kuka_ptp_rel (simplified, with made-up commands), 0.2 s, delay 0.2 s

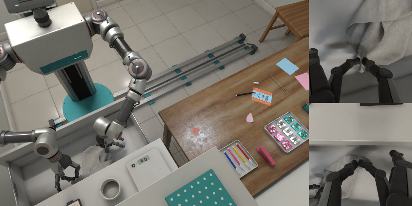R joints 76 43 -92 110 46 -67 160, 687 -203 758, 54 8 -84, 10 -99 -3, 0, tips 0 -15 144, 23 77 145, 0 2 146, -23 87 141. L joints 84 12 -111 72 -87 58 -49, 568 -5 635, 5 -15 -99, -32 -94 13, 1, tips 0 11 145, 23 -99 132, 0 -7 144, -23 -99 132. Torso joints 525. Base. Camera 1050 36 1857, -42 25 -87, 50 87 1

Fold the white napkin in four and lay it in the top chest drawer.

R: PTP_REL {A1 -3.62, A2 0.39, A3 0.62, A4 -1.56, A5 -3.47, A6 2.44, A7 -0.09}
L: PTP_REL {A1 0.08, A2 0.05, A3 0.03, A4 0.09, A5 0.03, A6 0.05, A7 0.02}
L: GRIP(0.0)
SET_torso({t1 -0.9})
